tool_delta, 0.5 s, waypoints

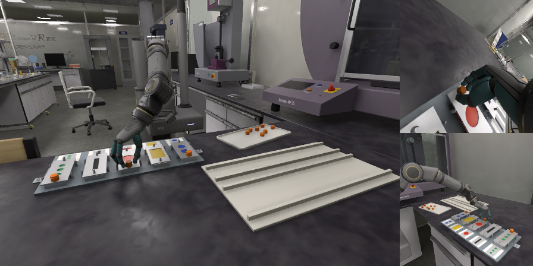R -201 273 516, -5 100 -6, -74 -8 -66, 20, tips 14 24 104, 18 57 106, 4 56 105. Base. Camera 1112, 0 35 94, 100 1 0

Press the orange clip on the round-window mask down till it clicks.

R502497485501499500504t499498500i500501499m500502500 B500500500
